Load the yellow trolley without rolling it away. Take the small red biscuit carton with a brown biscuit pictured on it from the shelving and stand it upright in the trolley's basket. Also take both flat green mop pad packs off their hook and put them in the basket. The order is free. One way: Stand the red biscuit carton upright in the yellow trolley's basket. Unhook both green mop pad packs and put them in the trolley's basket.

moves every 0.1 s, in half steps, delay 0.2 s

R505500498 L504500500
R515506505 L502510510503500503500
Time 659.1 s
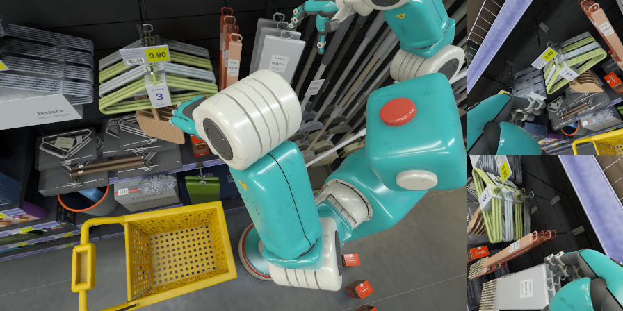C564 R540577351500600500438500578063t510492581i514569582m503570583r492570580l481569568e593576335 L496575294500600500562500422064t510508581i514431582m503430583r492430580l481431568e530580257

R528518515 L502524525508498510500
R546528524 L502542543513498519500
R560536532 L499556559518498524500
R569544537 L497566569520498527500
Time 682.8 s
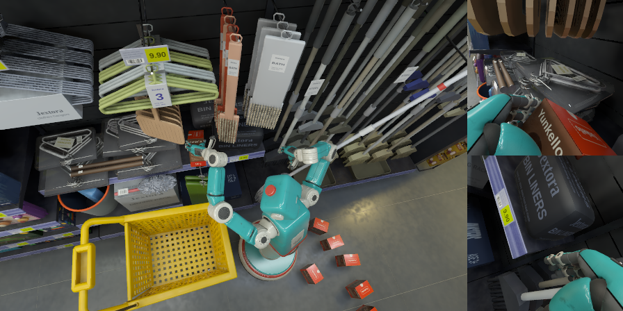C564 R577752373500600500438500578063t510492581i514569582m503570583r492570580l481569568e625748380 L477734380489557582599500513064t510505582i514429581m502430582r491430580l481433569e506743309

L503486493
hold
hold
hold
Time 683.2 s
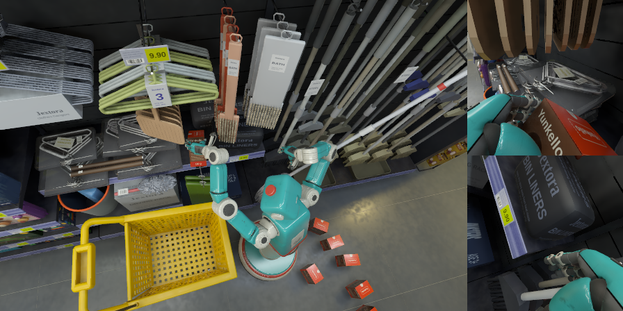C564 R577752373500600500438500578063t510492581i514569582m503570583r492570580l481569568e625748380 L477731379489560579599501513064t509505581i514429581m502430582r491430580l481433569e509741311

hold
hold
L502500496
hold
hold
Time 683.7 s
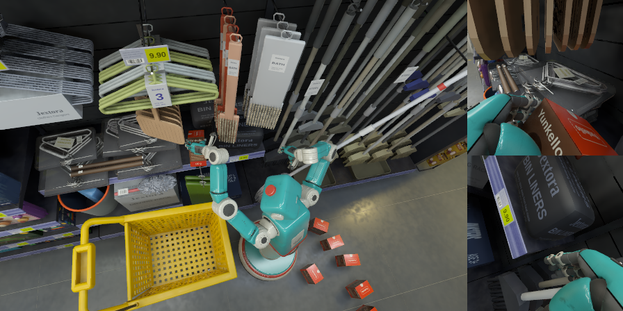C564 R577752373500600500438500578063t510492581i514569582m503570583r492570580l481569568e625748380 L477731379489560579599501513064t509505581i514429581m502430582r491430580l481433569e509741310

L507498485498492499500t499493501i499508502m501502500r502505501
L512494475498482499500
L517490468498474499500
L520490463498470499500
L519490458498468499500
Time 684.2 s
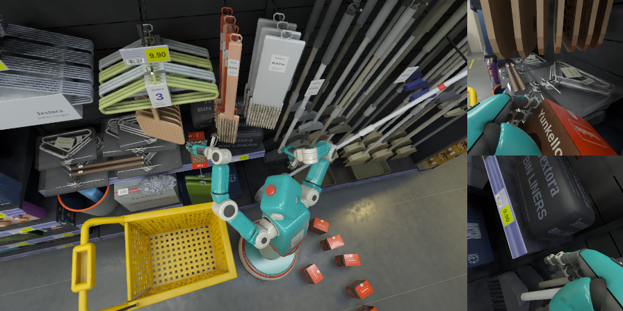C564 R577752373500600500438500578063t510492581i514569582m503570583r492570580l481569568e625748380 L479730375480561577597500525064t509505581i513429581m503430582r492431580l481433569e510739309

L515492454498466499500
L501496450498468499500t501492501i500506502m499501500r500505501
L483502446498470499500
L462510440498474499500
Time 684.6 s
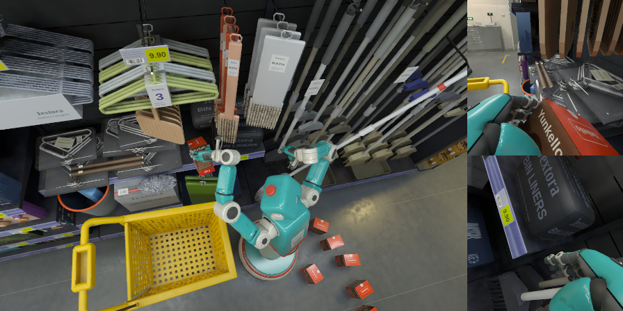C564 R577752373500600500438500578063t510492581i514569582m503570583r492570580l481569568e625748380 L481728366462562569588500548064t509505581i513429581m503430582r492431580l481433569e511736306

L447516438498478499500
L437518436500480500500
L434518434500480500500e477516463
L432518433500482500500
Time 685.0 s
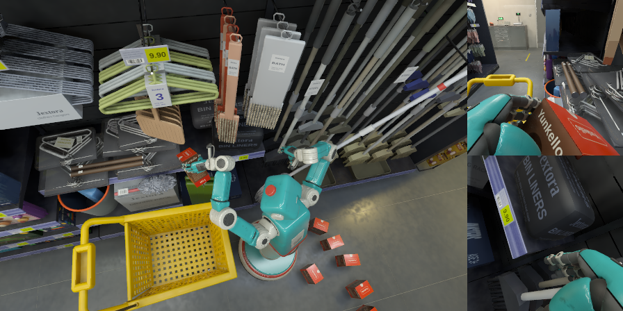C564 R577752373500600500438500578063t510492581i514569582m503570583r492570580l481569568e624748380 L470732353451563561578500563064t510505582i513428581m502429582r492431580l481433569e506738299

L432518433500482500500
L431520435500480500500t499493501m501502500
L433520436500480500500
L433520436500482500500
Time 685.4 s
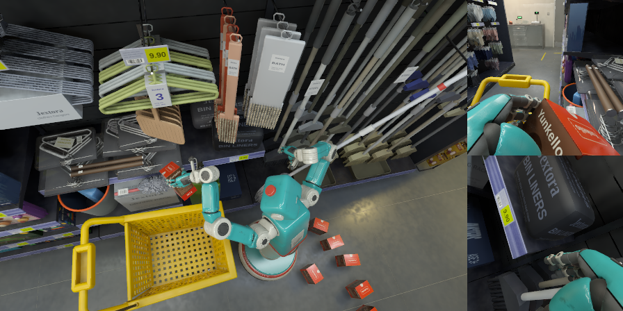C564 R577752373500600500438500578063t510492581i514569582m503570583r492570580l481569568e624748380 L454736338443563553568500573064t510505582i513428581m502429582r492431580l481433569e502742291

L433518436500482500500
L436518435499480502500
L437522436499480502500
L446530440500480500500
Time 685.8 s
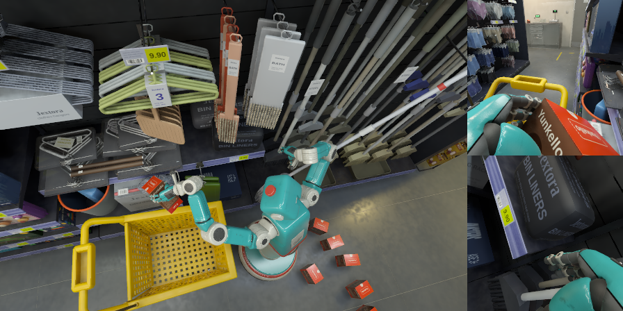C564 R577752373500600500438500578063t510492581i514569582m503570583r492570580l481569568e624748380 L439741324436563544557500582064t509505581i513429581m503430582r492431580l481433569e499747287

L461540442500478500500
L479554446499474502500
L494568451499472502500
L503578455499470502500
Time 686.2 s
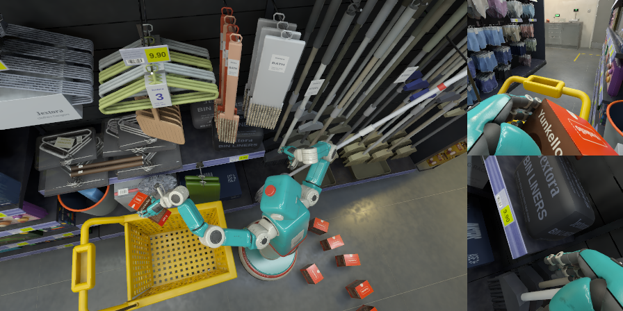C564 R577752373500600500438500578063t510492581i514569582m503570583r492570580l481569568e624748380 L429750311429563533542501591064t509505581i513429581m503430582r492431580l481433569e497752283

L509582456499468502500
L512584455499470502500
L512582455499470502500
L510580454499468502500
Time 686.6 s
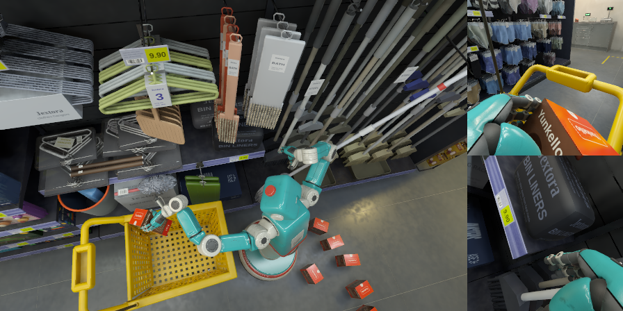C564 R577752373500600500438500578063t510492581i514569582m503570583r492570580l481569568e624748380 L430768301423562515521502598064t509506581i513429581m503430582r492431580l481433569e495761276

L511580452498468499500
L516576448498466499500
L518572442500464500500
L517570440500464500500
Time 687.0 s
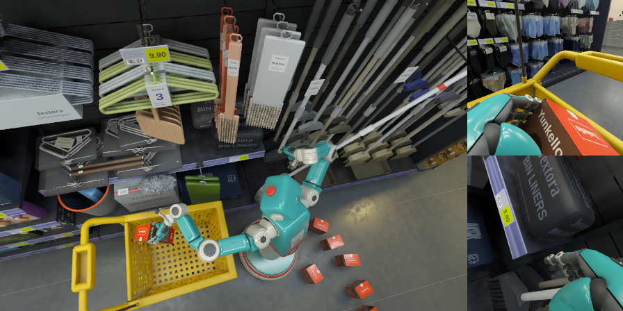C564 R577752373500600500438500578063t510492581i514569582m503570583r492570580l481569568e624748380 L432786290421562495496503600064t509506581i513429581m503430582r492431580l481433569e495767272

L516568437500464500500
L516568437500464500500
L517566440500466500500
L517562444500470500500t500493501i501506502m499502500r500505501
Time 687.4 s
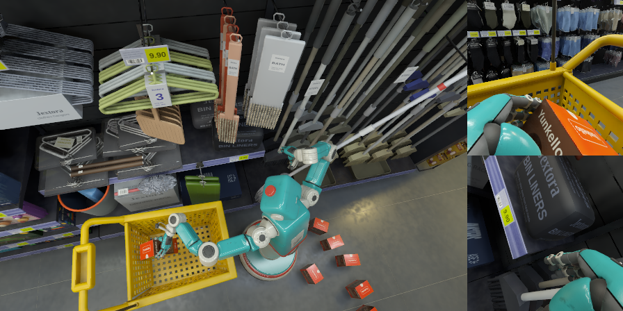C564 R577752373500600500438500578063t510492581i514569582m503570583r492570580l481569568e624748380 L435802276425561474469503595064t509506581i513429581m503430582r492431580l481433569e495772270

L517558449500476500500
L514554456500484500500
L513548462500492500500
L513544467
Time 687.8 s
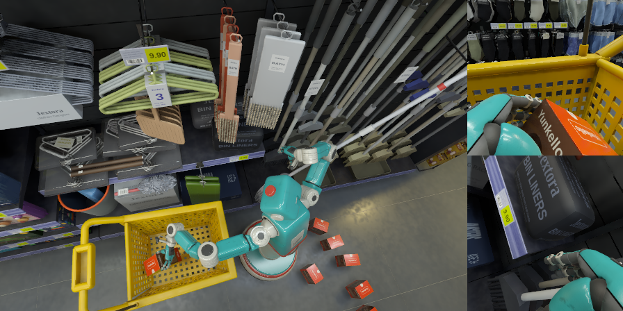C564 R577752373500600500438500578063t510492581i514569582m503570583r492570580l481569568e624748380 L438815264431561461453503588064t509506581i514429581m502430582r492431580l481433569e495776270

L513538471
L511530476
L508522482
L504512491
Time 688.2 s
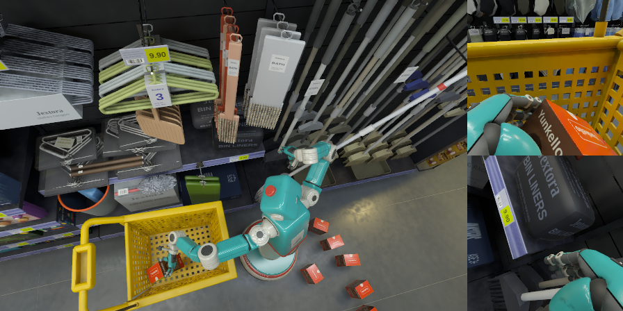C564 R577752373500600500438500578063t510492581i514569582m503570583r492570580l481569568e624748380 L441825258432561460452503588064t509506581i514429581m502430582r492431580l481433569e496778269

L503502497
hold
hold
hold
hold
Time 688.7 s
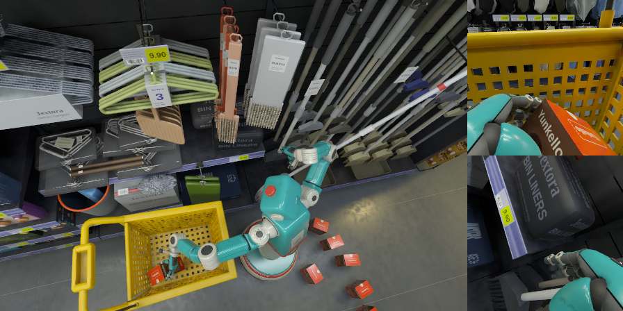C564 R577752373500600500438500578063t510492581i514569582m503570583r492570580l481569568e624748380 L441826257432561460452503588064t509506581i514429581m502430582r492431580l481433569e496779269

L504494502
L503494503
hold
Lm501502501r499505501
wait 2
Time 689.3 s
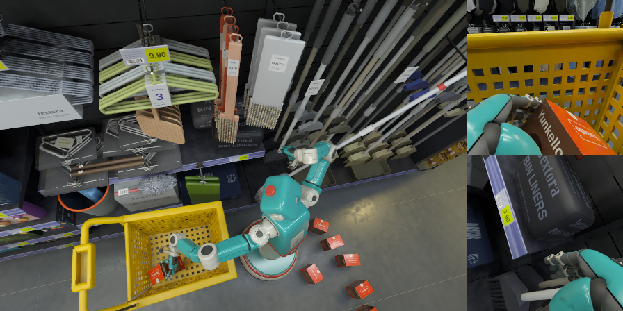C564 R577752373500600500438500578063t510492581i514569582m503570583r492570580l481569568e624748380 L441826257432561460452503588064t509506581i514429581m502430582r492431580l481433569e496779269

L504500500499500502500
L504504500498500504500
L504510502497500507500
L504512502497500507500
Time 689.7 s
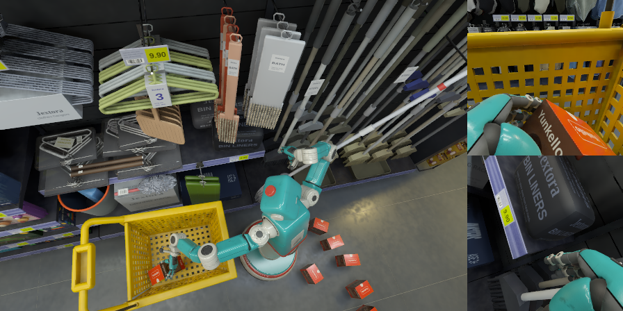C564 R577752373500600500438500578063t510492581i514569582m503570583r492570580l481569568e624748380 L441827257431560460452503588064t509506581i514429581m502430582r491431580l481433569e495779269

L504510502497500507500
L504506500496500505500
L504502500497500503500r501505501
hold
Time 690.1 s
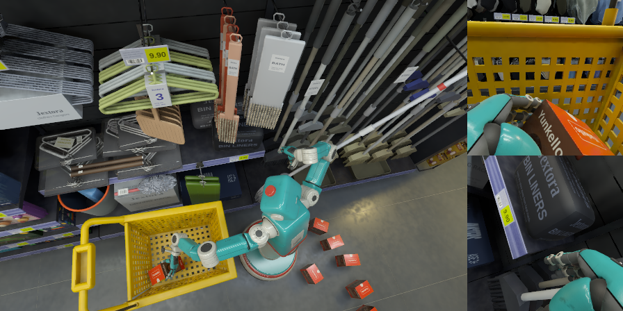C564 R577752373500600500438500578063t510492581i514569582m503570583r492570580l481569568e624748380 L441830257428556458452503587064t509506581i514429581m502430582r491431580l481433569e495781271

hold
L505498503
L509500504497500501500
L515500507497500503500
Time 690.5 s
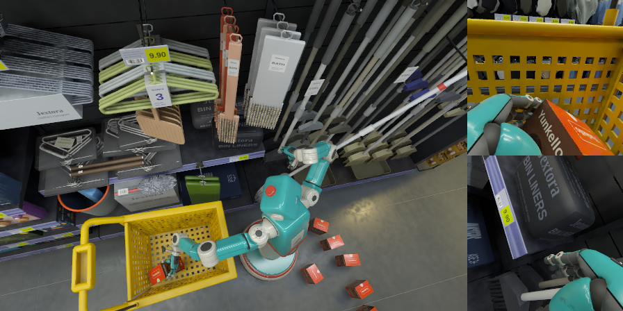C564 R577752373500600500438500578063t510492581i514569582m503570583r492570580l481569568e624748380 L442830258428555458452504587064t509506581i514429581m503430582r491431580l481433569e495781272

L517498510496500505500
L524500511497498507500
L527502513496500509500
L527502513495500511500
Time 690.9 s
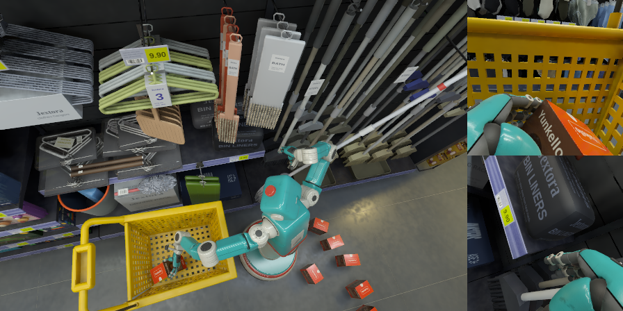C564 R577752373500600500438500578063t510492581i514569582m503570583r492570580l481569568e624748380 L445830260426551456451505587064t509506581i514429581m503430582r491431580l481433569e495781271

L527502513494500513500
L523502508495500511500
L517502506496500509500
hold
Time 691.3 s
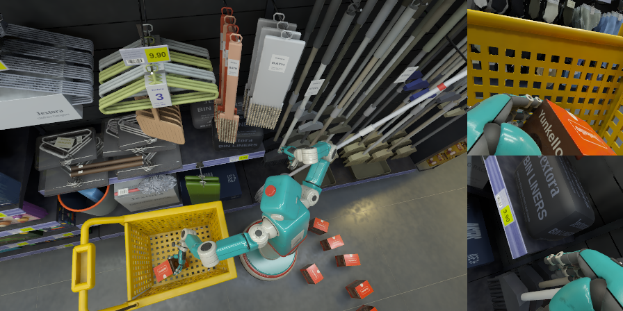C564 R577752373500600500438500578063t510492581i514569582m503570583r492570580l481569568e624748380 L450831262422543454451504587064t510506581i514429581m503430582r492431580l481433569e495782271

Lt498493501i499505501
L502498501
hold
hold
L508500502497498503500
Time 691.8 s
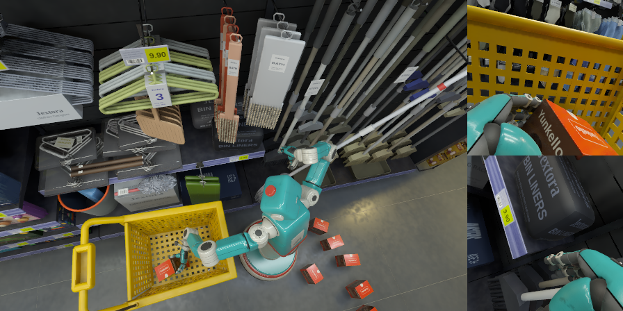C564 R577752373500600500438500578063t510492581i514569582m503570583r492570580l481569568e624748380 L451831263422541454451504587064t510506581i513429581m503430582r492431580l481433569e495782272

L515502507495498506500
L520504509496498509500
L524506511496498509500r501505501
L525506514495498506500t498492501
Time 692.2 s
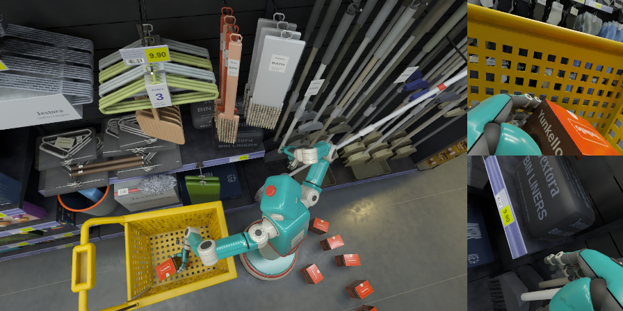C564 R577752373500600500438500578063t510492581i514569582m503570583r492570580l481569568e624748380 L453832264421537452450505586064t510506581i513429581m503430582r492431580l481433569e495783273

L526508514495498506500
L526510514
L526510514
L525512514501498498500
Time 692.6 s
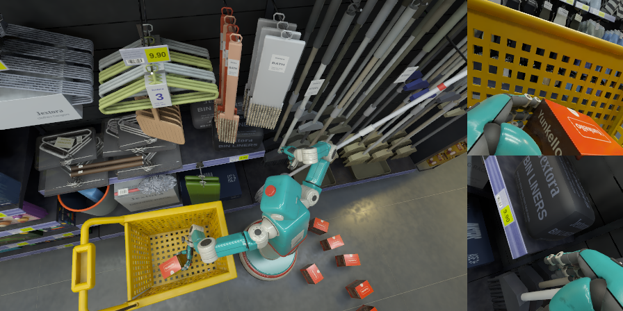C564 R577752373500600500438500578063t510492581i514569582m503570583r492570580l481569568e624748380 L458834267420531450448505586064t510506581i513429581m503430582r492431580l481433569e494785276

L525514512502498496500
L524514511504498495500i501506502r500505501
L519512511504498495500
L516510508503498495500
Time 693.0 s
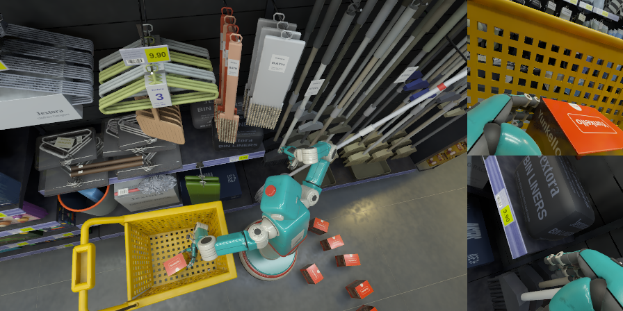C564 R577752373500600500438500578063t510492581i514569582m503570583r492570580l481569568e624748380 L464837270421534449448505585064t510505581i513429581m503430582r492431580l481433569e494787278

L513508506503500495500
L507504503
hold
hold
